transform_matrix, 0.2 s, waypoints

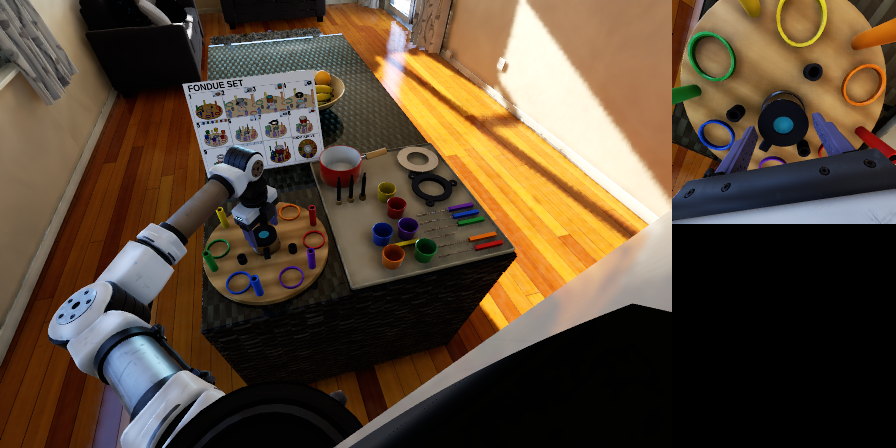R 777 -127 810, 0 0 -100, 50 -87 0, 77. Base. Camera 238 -39 1433, 57 -33 -76, -50 -87 0
matrix: 0.867 0.499 0.004 0.777 0.499 -0.867 -0.001 -0.127 0.003 0.003 -1.000 0.810; gripper: 0.077
base: 0.000 0.000 0.000

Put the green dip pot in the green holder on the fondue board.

matrix: 0.870 0.493 0.007 0.764 0.493 -0.870 0.004 -0.147 0.008 0.000 -1.000 0.832
